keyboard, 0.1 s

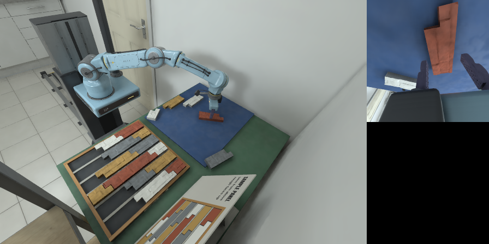R 203 645 698, 0 100 -1, -8 -1 -100, 60. Camera 700, 5 74 67, 100 -7 0

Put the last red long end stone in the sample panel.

> d1 f5
